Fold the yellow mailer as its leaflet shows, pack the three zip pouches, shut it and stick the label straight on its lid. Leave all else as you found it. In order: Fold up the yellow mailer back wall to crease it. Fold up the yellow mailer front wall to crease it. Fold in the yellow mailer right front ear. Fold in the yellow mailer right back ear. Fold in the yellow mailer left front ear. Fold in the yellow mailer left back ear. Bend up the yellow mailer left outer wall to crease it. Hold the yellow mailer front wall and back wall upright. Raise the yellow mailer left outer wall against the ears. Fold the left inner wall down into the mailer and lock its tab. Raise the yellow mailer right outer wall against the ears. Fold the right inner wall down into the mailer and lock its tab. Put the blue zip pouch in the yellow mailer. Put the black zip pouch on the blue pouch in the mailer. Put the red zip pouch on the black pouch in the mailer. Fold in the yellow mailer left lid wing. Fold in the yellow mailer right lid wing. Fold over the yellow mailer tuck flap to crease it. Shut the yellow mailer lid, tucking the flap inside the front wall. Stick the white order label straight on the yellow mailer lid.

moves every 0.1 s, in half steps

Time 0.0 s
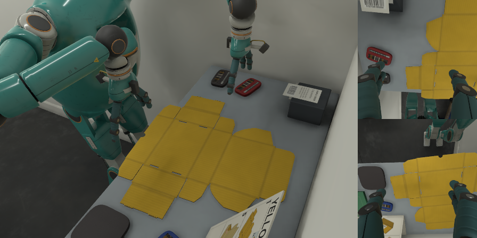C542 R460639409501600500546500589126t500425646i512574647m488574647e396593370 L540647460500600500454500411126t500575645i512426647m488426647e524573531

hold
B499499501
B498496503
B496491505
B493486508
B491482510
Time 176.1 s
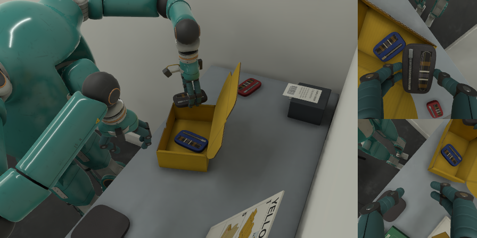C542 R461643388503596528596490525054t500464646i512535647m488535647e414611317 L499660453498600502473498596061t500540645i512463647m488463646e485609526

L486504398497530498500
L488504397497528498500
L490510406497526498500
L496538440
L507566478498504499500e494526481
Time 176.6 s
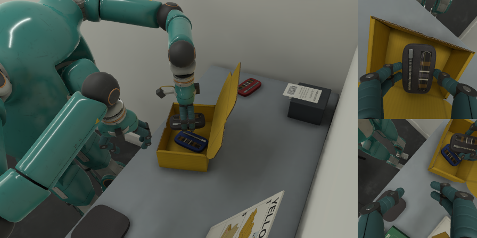C542 R460643388503596528596490525054t500464646i512535647m488535647e414611317 L497666431499600501493499600061t500540645i512463647m488463646e486611504

L508576499e491530499
L507568500
L506554499
L502540501t500491499i500507499m500507499
L500520500t500497500i500502500m500502500
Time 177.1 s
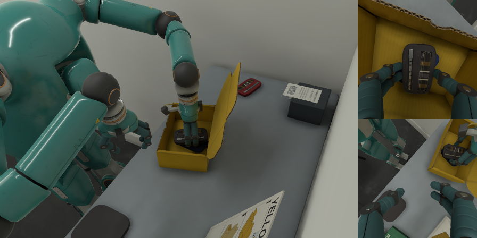C542 R461643388503596528596490525054t500464646i512535647m488535647e414611317 L498681431500600500493500600061t500540645i512463647m488463646e484619504

Lt500501500i500499500m500499500
L500500500t500502500i500498500m500498500
Lt500503500i500497500m500497500
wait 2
Lt500499500i500498500m500498500
Lt500502500i500496500m500496500
hold
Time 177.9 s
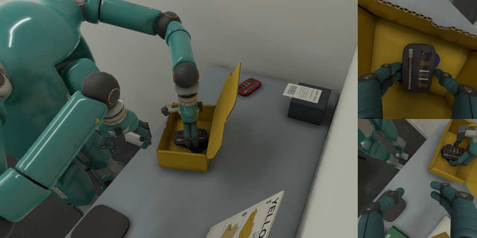C542 R460643388503596528596490525054t500464646i512535647m488535647e414611317 L498681431500600500493500600070t500544646i512458647m488458647e484619504

Lt500502500
hold
Lt500503500i500497500m500497500
hold
Lt500502500
hold
Lt500503500i500497500m500497500
hold
Lt500502500
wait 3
L497456500
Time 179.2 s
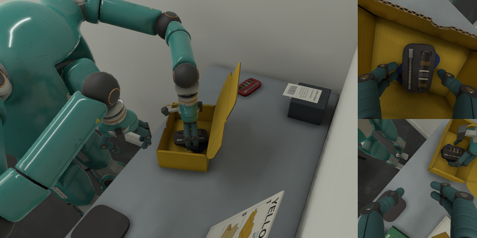C542 R461643388503596528596490525054t500464646i512535647m488535647e414611317 L498680431500600500493500600082t500550646i512452647m488451647e484619504

L495414504
L498398516500496500500
L501412533502492501500
L509430559502488501500
L516450583503486502500
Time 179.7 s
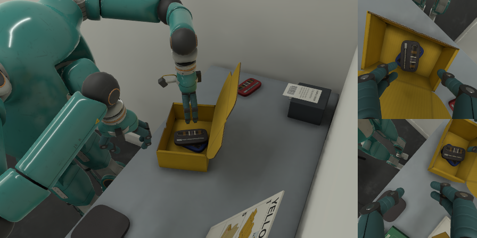C542 R460643388503596528596490525054t500464646i512535647m488535647e413611317 L499658438500600500488500599082t500550646i512451647m488451647e487609511

L521466597503484502500
L525472598503484502500
L532478595502482504500e487478579
L539486593500482503500
L548492590502482501500
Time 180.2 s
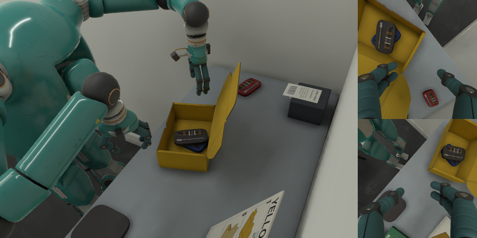C542 R460643388503596528596490525054t500464646i512535647m488535647e414612317 L508651466497600501471498596082t500550646i512451647m488451647e484604532

L555496587503480500500
L562502585503480500500
L567506578502480501500t500501500i500498500m500499500
L574514571500480500500
L578522562501480498500t500504500i500496500m500496500
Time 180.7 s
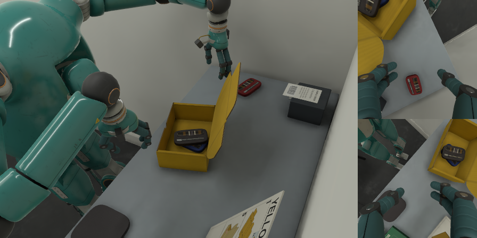C542 R460643388503596528596490525054t500464646i512535647m488535647e414611317 L526653487496600502454497589083t500551646i512450647m488451647e480602542

L583532553501480498500
L585538543500480497500t500504500i500497500m500496500
L586544535498480496500t500504500i500496500m500496500
L586546531499480494500
L582546527499480494500t500504500i500495500m500495500
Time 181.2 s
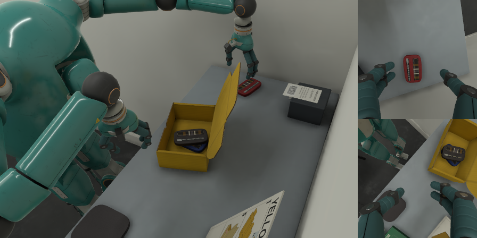C542 R460643388503596528596490525054t500464646i512535647m488535647e414611317 L549664498498600500438498578094t500556646i512445647m488445647e483605534

L577544524499482494500
L551532515499488494500
L521514505
Lt500501500
L501498498501500498500
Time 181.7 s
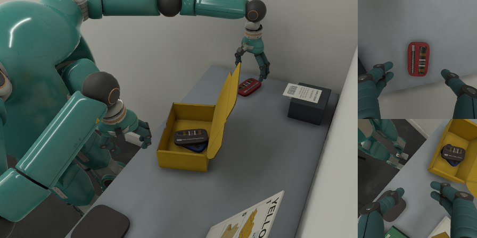C542 R460643388503596528596490525054t500464646i512535647m488535647e414611317 L557669501500600500432501573099t500558646i512442647m488442647e486606523

hold
Lt500498500i500501500m500501500
L500514500t500497500
L500532500t500499500i500500499m500500499
L498544499499498502500t500499500i500500499m500501500
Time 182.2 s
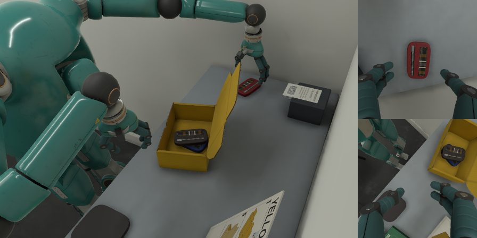C542 R460643388503596528596490525054t500464646i512535647m488535647e414611317 L557672501501600500432500573097t500557646i512443647m488443647e486608522

L498544499t500496500i500503500m500504500
L500542500500498500500t500496500i500505500m500505500
L499538502i500506500m500505500
L500532500t500498500i500505500m500505500
L500528500i500504500
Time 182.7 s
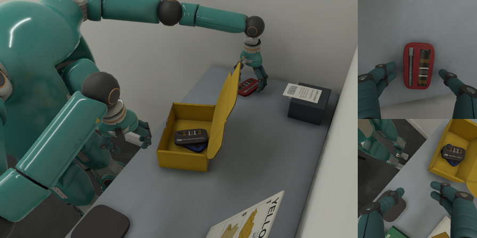C542 R460643388503596528596490525054t500464646i512535647m488535647e414611317 L557684501500600500431500572087t500553646i512449646m488449646e485613518

L500520500t500498500
Lt500497500
Lt500498500i500503500m500503500
Lt500501500i500501500m500501500
Lt500501500i500501500m500501500
Lt500495500i500504500m500504500
Lt500496500i500502500m500502500
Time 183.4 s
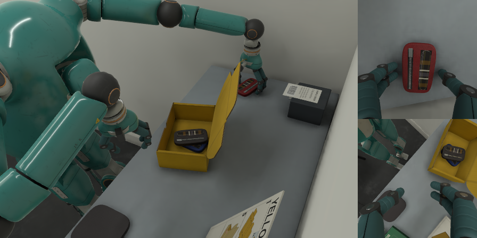C542 R461643388503596528596490525054t500464646i512535647m488535647e414611317 L557685501500600500431500572082t500551646i512452646m488452647e485614517

Lt500495500i500504500m500504500
Lt500499500i500499500m500499500
Lt500501500i500502500m500502500
Lt500501500
Lt500496500i500505500m500505500
Lt500500499i500501500m500501500
Lt500495500i500504500m500503500
Lt500497500i500501500m500501500
Li500503500m500503500
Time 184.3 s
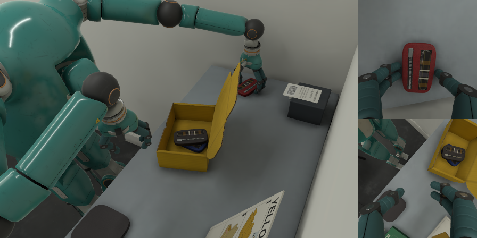C542 R460643388503596528596490525054t500464646i512535647m488535647e414611317 L557685501500600500431500572069t500543646i512458646m488458647e485614517

Lt500499500i500501500m500501500
Lt500495500i500505500m500505500
Li500505500m500505500
Lt500495500i500505500m500505500
Lt500499500i500501500m500501500
Lt500495500i500503500m500503500
Lt500491499i500506500m500506500
Lt500487498i500509499m500508499
L500488500t500488498
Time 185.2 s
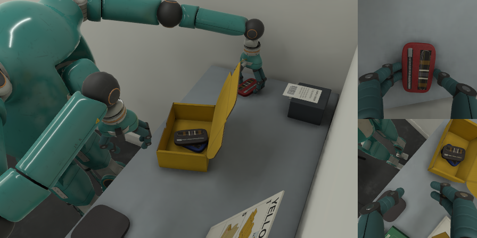C542 R460643388503596528596490525054t500464646i512535647m488535647e414611317 L557685501500600500431500572061t500540646i512462647m488462647e485614517

L500472500t500488498i500510499m500510499
L500460500
L500458500
L500470500
hold
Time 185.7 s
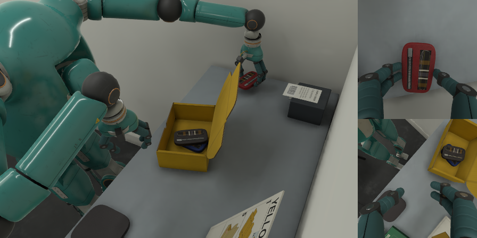C542 R460643388503596528596490525054t500464646i512535647m488535647e414611317 L557677501500600500431500572061t500539645i512462647m488462647e485610521

hold
hold
L476486492500506500500e493492540
L450474483502514501500e485490571
L437468481500518503500
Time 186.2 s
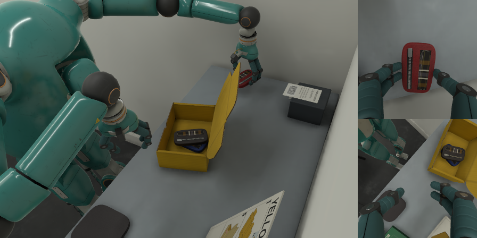C542 R461643388503596528596490525054t500464646i512535647m488535647e414611317 L552674499500600501435500576061t500539645i512462647m488462647e484609529

L426468476499520502500
L417458471498524499500
L406460466498526499500
L405462460499528502500
L411468450499528502500
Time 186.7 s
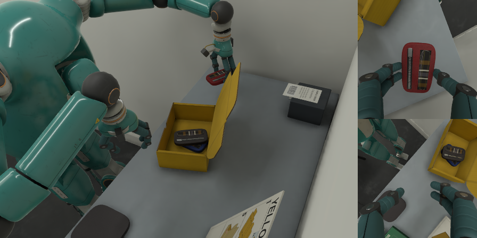C542 R460643388503596528596490525054t500464646i512535647m488535647e414611317 L527663490501600500456500590060t500539645i512462647m488462647e478607545

L418476440499528502500
L422484431499528502500e507494490
L428488422499528502500
L435492416499526502500
L443496409499526502500
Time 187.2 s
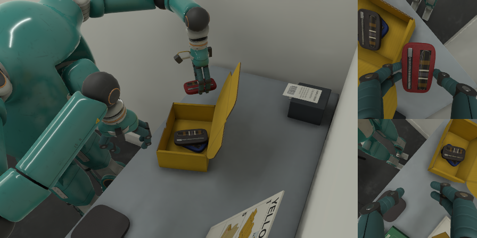C542 R460643388503596528596490525054t500464646i512535647m488535647e414612317 L508659470500600499479501598060t500539645i512462647m488462647e480607541

L454500404499526502500
L462502400499526502500
L471504397500524500500
L477504396500520500500
L481504394502518501500
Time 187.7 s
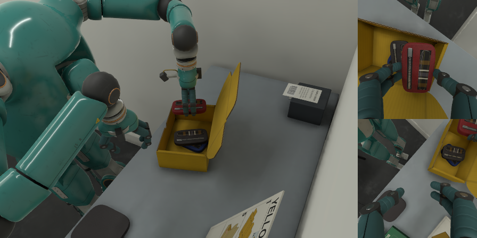C542 R461643388503596528596490525054t500464646i512535647m488535647e414611317 L499660442499600499501501600060t500539645i512462647m488462647e486610519

L483510398500518500500
L495544432500512500500
L509580474
L511582498
L504558501500500497500t500491499i500508499m500508499
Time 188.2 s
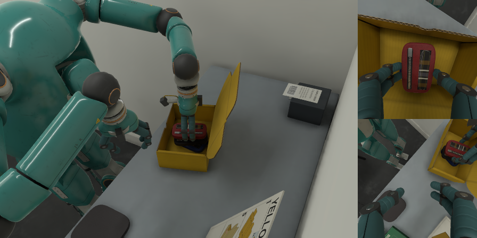C542 R461643388503596528596490525054t500464646i512535647m488535647e414612317 L499675431499600500508500600060t500539645i512462647m488462647e485616504

L500528500t500496500i500503500m500503500
L500510500t500501500i500499500m500499500
Lt500502500i500498500m500498500
Lt500503500i500497500m500497500
Li500497500m500497500
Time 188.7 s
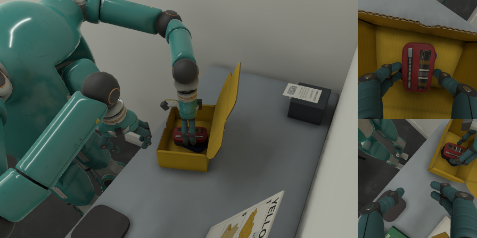C542 R461643388503596528596490525054t500464646i512535647m488535647e414611317 L499677431500600500508500600066t500542646i512460647m488460647e485618504

hold
hold
Lt500503500i500497500m500497500
hold
Lt500502500
hold
Lt500503500i500497500m500497500
hold
Lt500502500
hold
Lt500503500i500497500m500497500
hold
Lt500502500
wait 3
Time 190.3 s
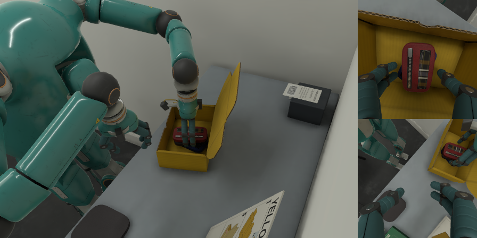C542 R460643388503596528596490525054t500464646i512535647m488535647e414611317 L499677431500600500508500600082t500550646i512451647m488451647e485618504

R522512497509518504500t500501500i500499500m500499500 L496454502500496500500e508470503
R544524495520536510500 L495410504499490502500t500501500
R552528496525542510500t500504499i500497499m500497499 L504400508489478502500
R551532498523542512500t500503500i500497500m500497500 L510420517478464503500i500499500m500499500
R552532503522542511500t500506499i500495499m500495499 L516438526469456505500
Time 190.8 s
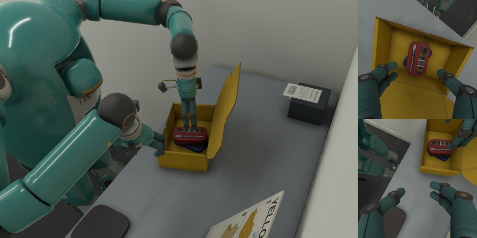C542 R471649387505591542600497496049t500467645i512533646m488533646e412617318 L499659432500600492492508599083t500551646i512451647m488451647e487610510

R549534511522542511500t500502500i500498500m500497500 L515454531466454505500
R546540526521540508500t500504500i500497500m500497500 L512464534465454504500
R541546542520536507500t500509498i500493499m500493499 L511470535465454504500
R530548561514524505500t500499500i500500501m500500501 L510474540466454502500
R518548570508514503500 L509476541466454502500t500501500i500499500m500499500
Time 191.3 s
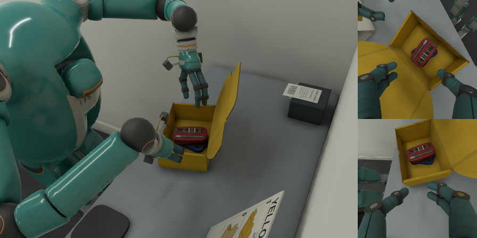C542 R482660397513582555593509464035t500474644i512527646m488527646e414629323 L503648441507592462451537579083t500551646i512450647m488451647e481614533

R509544549i500503501m500503501 L511478543468454504500
R501540518 L514482542466454505500
R500534500 L518484540466454505500
R498528499 L525488540468454506500t500501500i500499500m500499500
R498522499t500500501 L540494540469454509500
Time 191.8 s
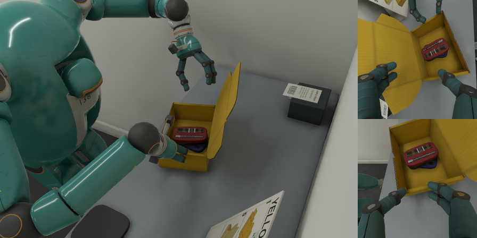C542 R484668403515581556592509462044t500468645i512529646m488530647e415634327 L507643452524578442423552537085t500551646i512450647m488450647e469620553

Ri500502500 L558504535469454512500
L578516525474458516500
L591526517478460516500t500501500i500499500m500499500
Rt500501501i500502501 L588528515477460518500
Ri500503501 L574526514476458520500m500498500
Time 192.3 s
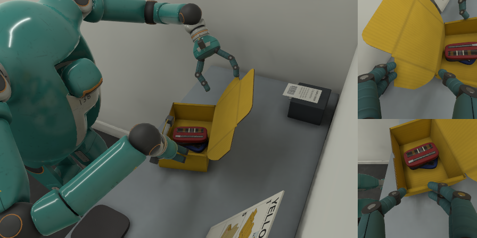C542 R484668403514581557592510462044t500469645i512529646m488530647e415634327 L528647458538567436410543491087t500552646i512449647m488449647e464628554

L541518512475456521500i500499500
Rt500501502 L513508509473454523500t500501500
Ri500504502 L494504508475452521500
L486502505476452520500i500499500
L480502503476452520500
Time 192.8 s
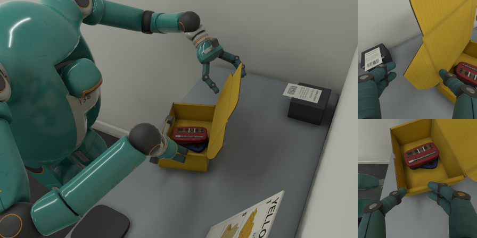C542 R484667403514581557592510462043t500469646i512529646m488530647e415634327 L531650461552562441417518447088t500553646i512448647m488448647e459638553

L479500502477450518500t500501500i500499500m500499500
Ri500504501 L476500500479450519500
L472498497479448519500e488542466
L471498496480448517500
Ri500505501 L471498496482452514500
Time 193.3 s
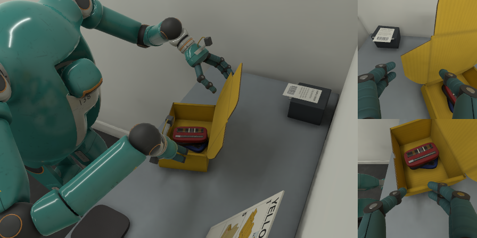C542 R484667403514581557592510462043t500469646i512529647m488530647e416634327 L524650462566561456450491414090t500554646i512448647m488447647e455650545

Rt500501500 L482500497489470509500
Rt500501500 L494500498495488504500
Rt500500499
Rt500500501i500506501
Rt500500501
